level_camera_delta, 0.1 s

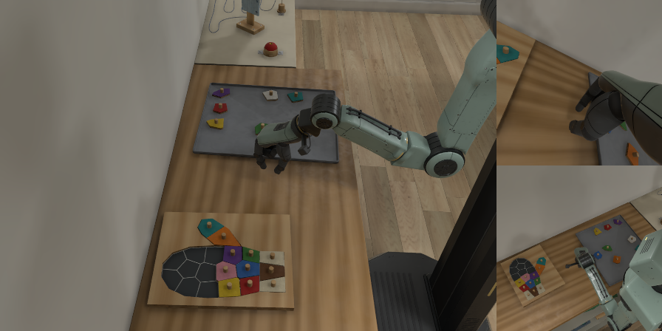R 72 979 1003, -3 100 0, -90 -3 44, 11, tips 19 35 149, 20 77 151, 8 52 89, -13 49 79. Base. Camera 1046, 1 70 72, 100 -1 0

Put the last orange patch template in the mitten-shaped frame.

R521500560501500500501t500499500i500500500m500500500r500500500 B500500500
